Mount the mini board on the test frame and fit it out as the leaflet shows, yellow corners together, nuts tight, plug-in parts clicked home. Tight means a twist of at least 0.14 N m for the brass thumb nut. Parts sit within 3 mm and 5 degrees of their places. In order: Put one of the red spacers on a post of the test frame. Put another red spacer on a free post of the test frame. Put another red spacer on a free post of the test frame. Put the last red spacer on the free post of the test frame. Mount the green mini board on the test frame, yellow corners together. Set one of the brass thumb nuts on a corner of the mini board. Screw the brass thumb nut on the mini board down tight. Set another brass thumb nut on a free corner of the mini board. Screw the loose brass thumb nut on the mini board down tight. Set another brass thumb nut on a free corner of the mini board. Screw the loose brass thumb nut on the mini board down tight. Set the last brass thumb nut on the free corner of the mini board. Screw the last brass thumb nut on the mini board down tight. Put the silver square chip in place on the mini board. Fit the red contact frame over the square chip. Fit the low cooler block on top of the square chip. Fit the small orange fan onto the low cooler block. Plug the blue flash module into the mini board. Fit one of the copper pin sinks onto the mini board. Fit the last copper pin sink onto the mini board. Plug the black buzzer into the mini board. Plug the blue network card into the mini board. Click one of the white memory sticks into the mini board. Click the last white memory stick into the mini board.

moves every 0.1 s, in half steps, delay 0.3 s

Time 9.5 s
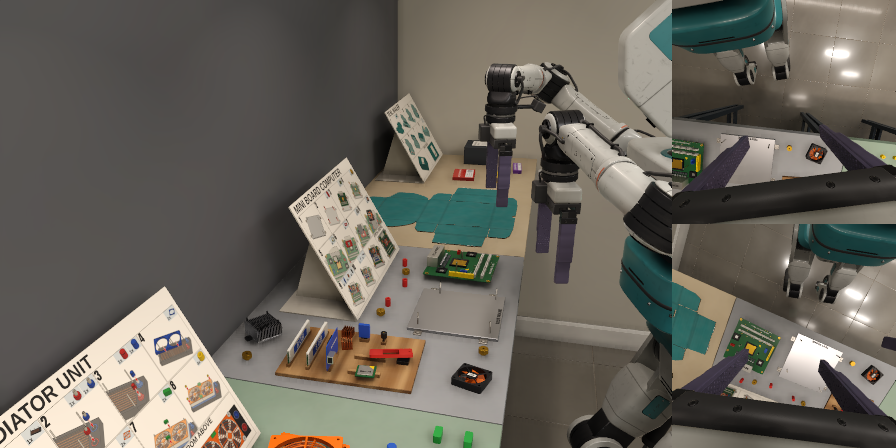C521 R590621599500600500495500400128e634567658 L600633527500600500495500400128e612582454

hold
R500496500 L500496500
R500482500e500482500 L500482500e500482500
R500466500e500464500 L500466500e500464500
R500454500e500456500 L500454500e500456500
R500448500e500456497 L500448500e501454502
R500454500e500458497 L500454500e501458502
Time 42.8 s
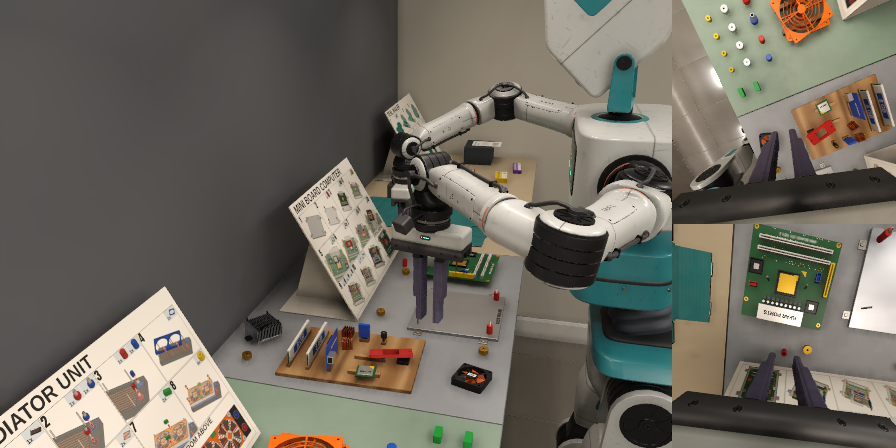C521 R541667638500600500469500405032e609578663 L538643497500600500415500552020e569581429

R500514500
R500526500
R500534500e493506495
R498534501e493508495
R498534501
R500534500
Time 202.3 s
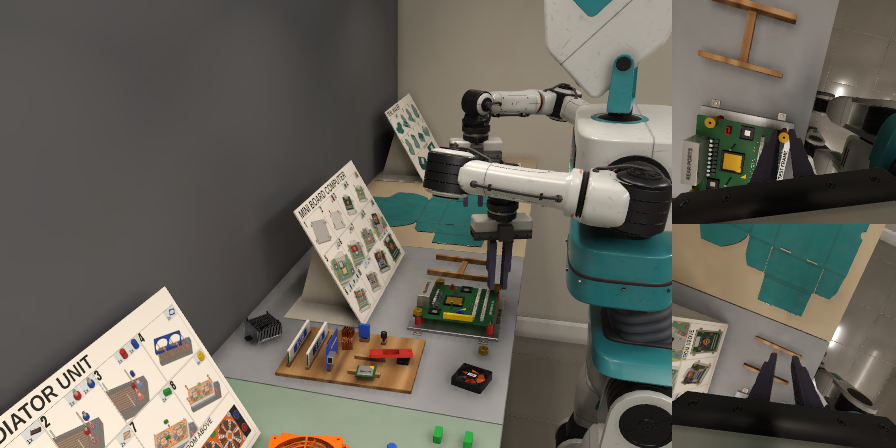C521 R587643645500600500600500491026e652584680 L589672582500600499598500482018e549584523

hold
hold
hold
hold
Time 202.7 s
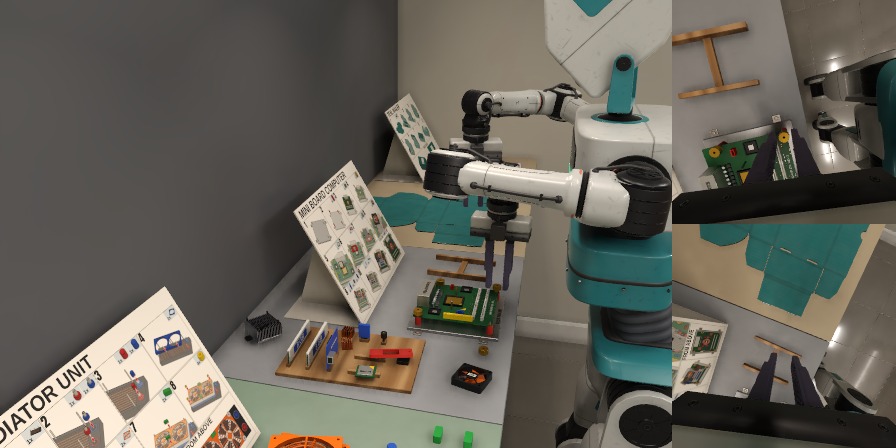C521 R586643645500600500600500491026e652584680 L589672582500600499592500461027e549584523

L500502500500452500500
L500502500500402500500e500496500
L500500500500386500500
L500498500501384502500
L500500500501384502500
L500500500500384500500e500498500
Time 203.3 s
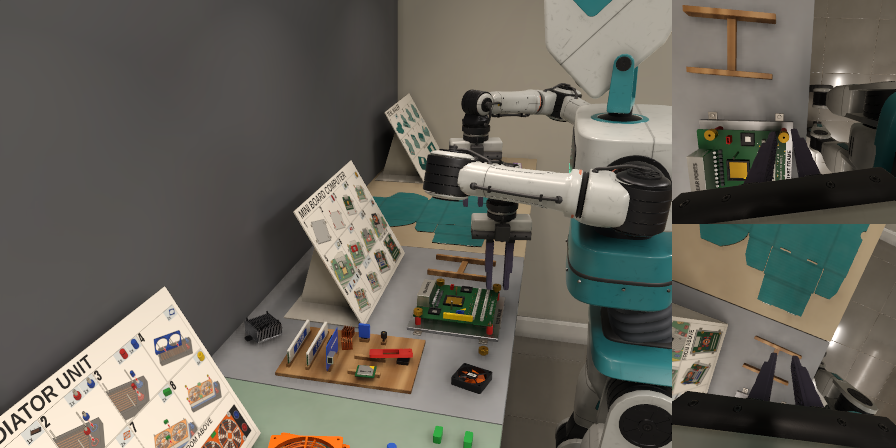C521 R586643645500600500600500491026e652584680 L589672582500600499600500507027e549584523

L500500500500384500500
L500500500500386500500
L500500500500386500500e501496502
L500500500501384502500
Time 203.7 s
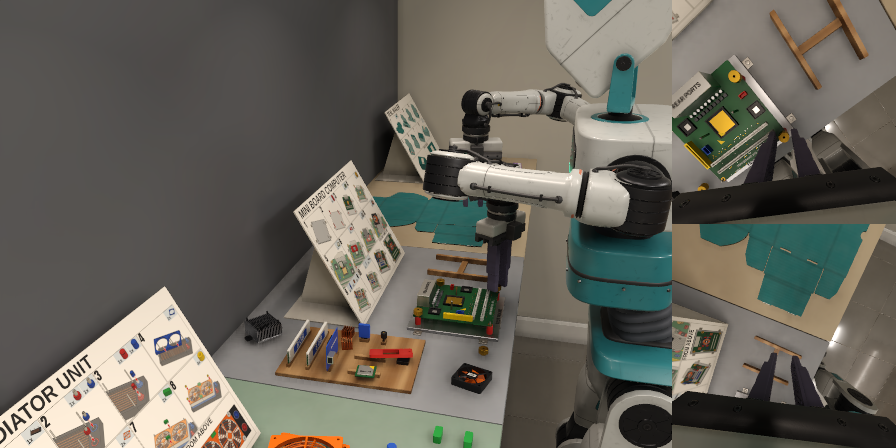C521 R586643645500600500600500491026e652584680 L589672582500600500557500582027e549584522

L500500500501384502500
L500500500500384500500
L500500500500384500500e500496500
L500500500500386500500
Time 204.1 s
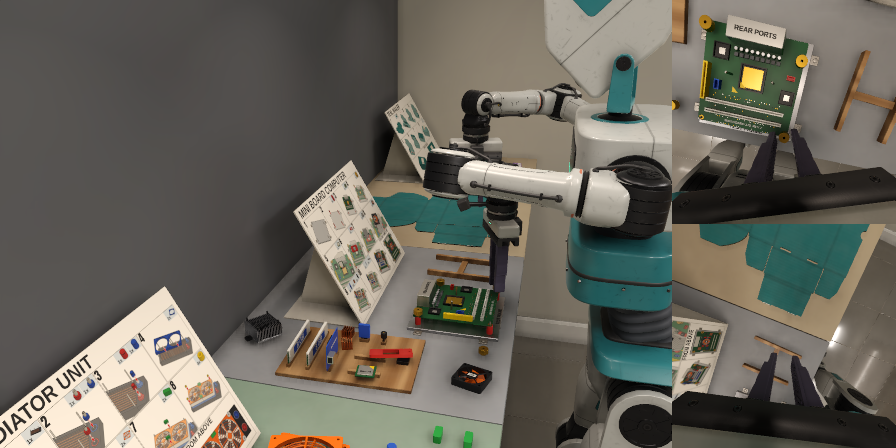C521 R587643645500600500600500491026e652584680 L589672582500600500463500593027e549584522

L500500500500386500500
L500500500500384500500
L500500500500384500500e500496500
L500500500500384500500
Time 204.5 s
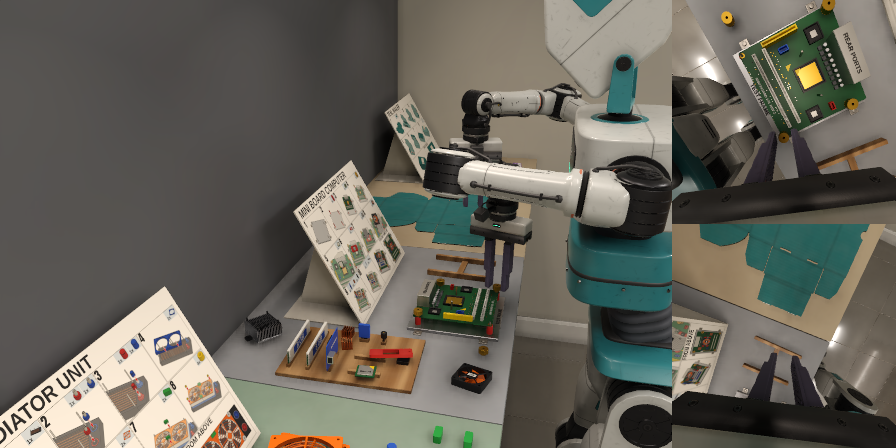C521 R586643645500600500600500491026e652584680 L589672582500600500409500541027e549584522

L500500500500384500500
L500500500500384500500
L500500500500384500500e500498500
L500500500500386500500
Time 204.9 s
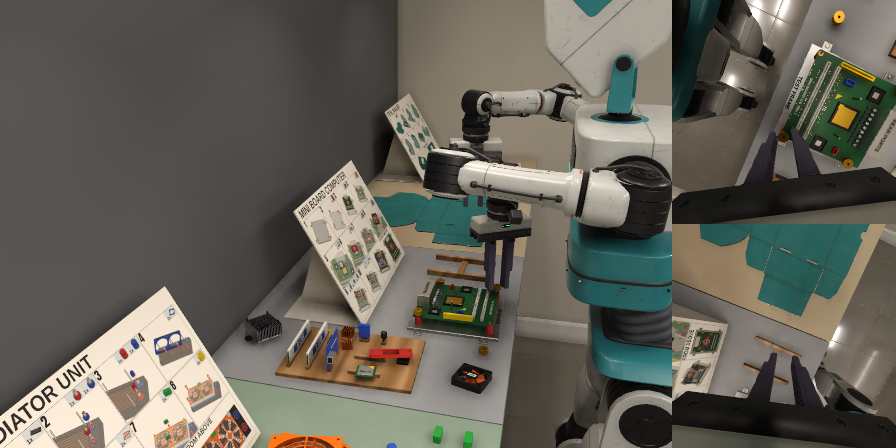C521 R586643645500600500600500491026e652584680 L589672582500600500411499455027e549584522

L500500500500386500500
L500500500500384500500e500498500
L500500500501384502500
L500500500501392502487
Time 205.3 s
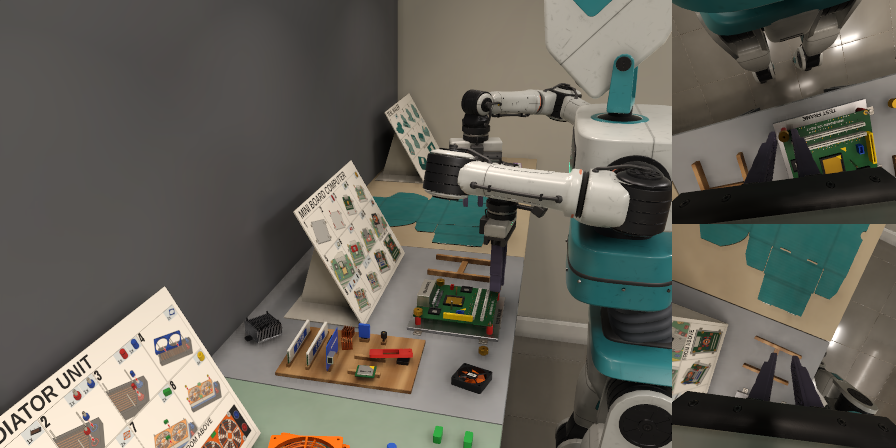C521 R586643645500600500600500491026e652584680 L589672582500600499488499401027e549584522

L500500500500432500500
L500500500500474500500
L500500500500494500500
hold
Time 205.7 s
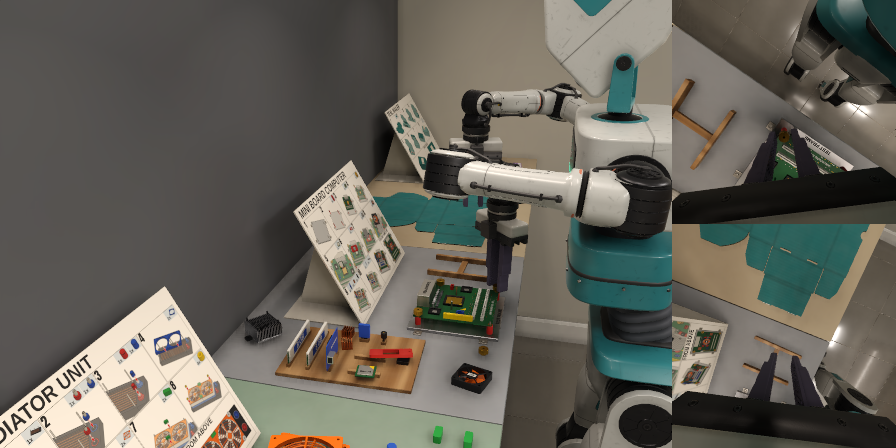C521 R586643645500600500600500491026e652584680 L589672582499600500555500417027e549584522

hold
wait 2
L500500500500548500500e501494502
L500500500500598500500
L500500500500614500500
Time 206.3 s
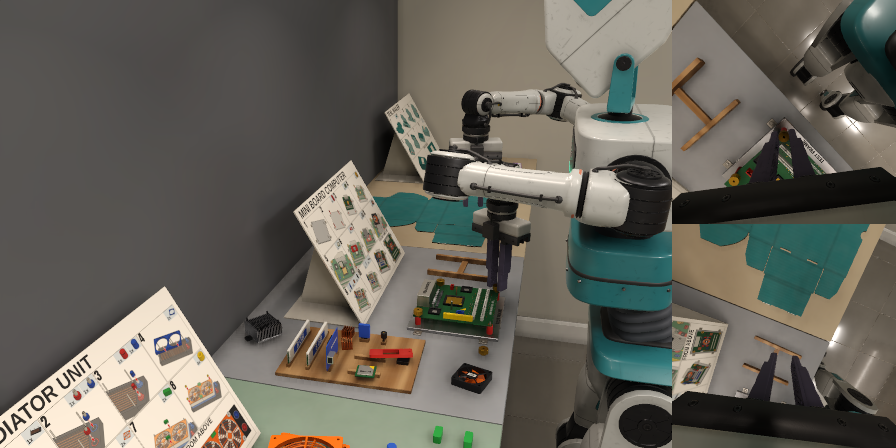C521 R586643645500600500600500491026e652584680 L589672582500600499560500420019e549584522

L500500500499614498500e500496500
L500500500499616498500
L500500500500616500500
L500500500500616500500
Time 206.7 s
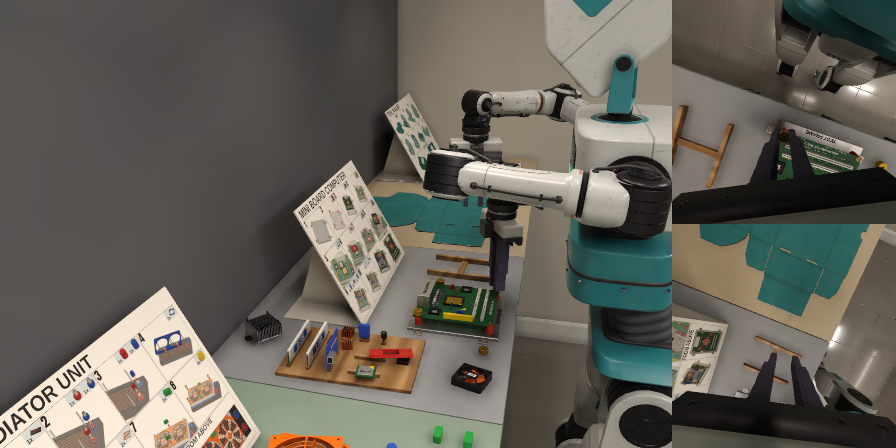C521 R586643645500600500600500491026e652584680 L589672582499600500495500400018e549584522

L500500500500616500500e500498500
L500500500500616500500
L500500500500616500500
L499500498500616500500e501496502
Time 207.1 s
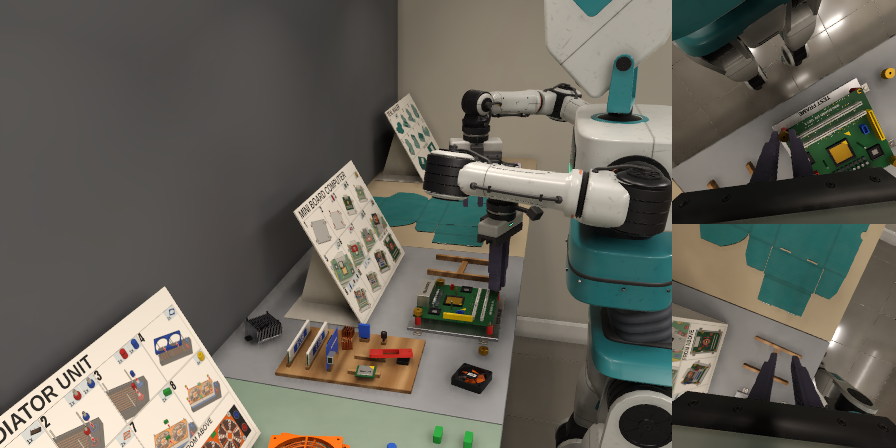C521 R586643645500600500600500491026e652584680 L589672582500600500420500440018e549584522

L499500498500614500500
L499500498498614501500
L499500498498616501500
L499500498500616500500e501496502
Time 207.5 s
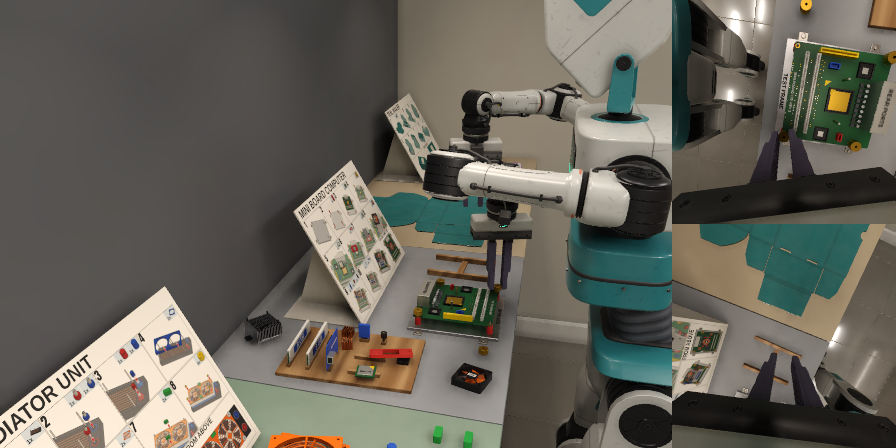C521 R586643645500600500600500491026e652584680 L589672582500600500403500524018e549584522

L499500498500616500500
L499500498498616501500
L499500498498616501500
L499500498500616500500e501498502
